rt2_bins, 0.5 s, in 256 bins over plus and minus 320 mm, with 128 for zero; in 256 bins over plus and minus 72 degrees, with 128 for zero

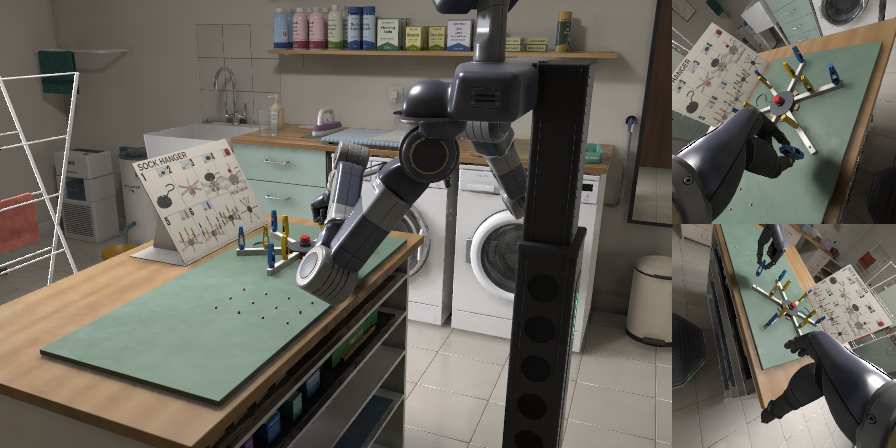R 271 -402 172, 0 0 -100, 71 71 0, 96, tips 15 -12 123, 21 106 124, 4 106 125, -13 107 122, -28 104 102. L 383 -32 121, -2 1 -100, -79 61 2, 3, tips 15 -33 124, 16 -57 125, 6 -45 64, -10 -43 57, -22 -41 52. Base. Camera -257 1280 603, 42 -86 -30, -90 -44 -1

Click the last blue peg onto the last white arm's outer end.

0 128 128 128 128 128 128 0 128 128 128 128 128 128 128 128 128 128 128 128 128 128 128 129 120 121 128 127 136 255 128 128 128 128 128 128 128 128 128 128 128 128 128 128 128 128 128 128
